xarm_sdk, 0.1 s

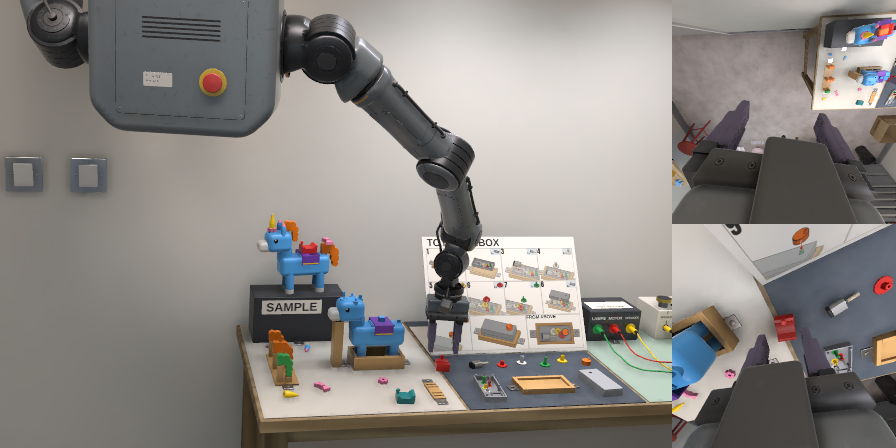R 343 -547 57, 0 1 -100, 2 -100 -1, 48. L 320 108 591, 0 0 -100, 0 -100 0, 94. Base. Camera -1589 -297 838, 97 1 -25, 3 -100 6
right.set_servo_cartesian([342.9, -547.1, 57.5, -179.7, -0.1, 1.0])
right.set_gripper_position(430)
left.set_servo_cartesian([320.2, 107.9, 591.1, -180.0, 0.0, 0.0])
left.set_gripper_position(850)
base.move(0.0, 0.0, 0.0)

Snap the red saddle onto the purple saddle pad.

right.set_servo_cartesian([343.3, -547.5, 51.0, -179.7, -0.1, 1.0])
base.move(-0.1, 0.0, 0.0)
